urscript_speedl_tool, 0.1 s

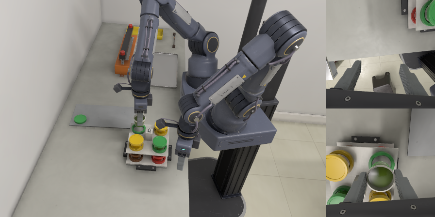R -31 815 889, 0 100 0, -8 0 100, 47. L 127 780 662, 0 100 0, 25 0 97, 66. Base. Camera 962, 5 65 76, 100 -8 0

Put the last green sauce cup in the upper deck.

speedl(in_tool([0.001, 0.009, -0.001, 0.00, 0.00, 0.00]), a=5) # right
rq_move(151) # right
speedl(in_tool([0.002, 0.004, -0.001, 0.00, 0.00, 0.00]), a=5) # left
rq_move(102) # left
set_base([0.000, 0.000, 0.00])
